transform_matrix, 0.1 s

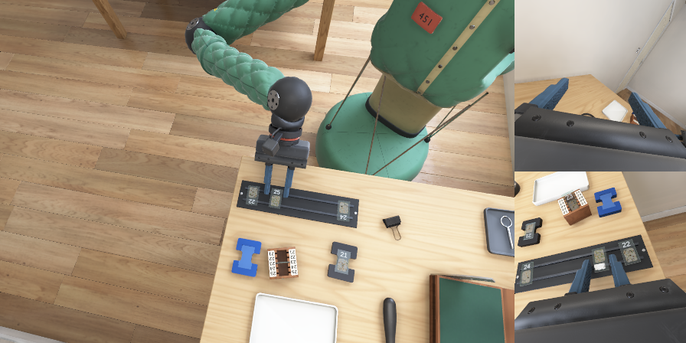R 667 -34 26, 59 39 -71, 55 -84 0, 33. L 690 459 246, 93 -35 -7, -34 -92 18, 110. Camera 807 92 675, -20 -28 -94, -70 72 -6
right matrix: 0.593 0.545 0.593 0.667 0.384 -0.838 0.386 -0.034 0.708 -0.001 -0.706 0.026; gripper: 0.033
left matrix: 0.131 -0.336 0.933 0.690 0.146 -0.924 -0.353 0.459 0.981 0.183 -0.072 0.246; gripper: 0.110

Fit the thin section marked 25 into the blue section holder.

right matrix: 0.680 0.545 0.491 0.671 0.440 -0.839 0.321 -0.031 0.587 -0.002 -0.810 0.028
left matrix: 0.129 -0.336 0.933 0.690 0.145 -0.924 -0.352 0.459 0.981 0.181 -0.071 0.246
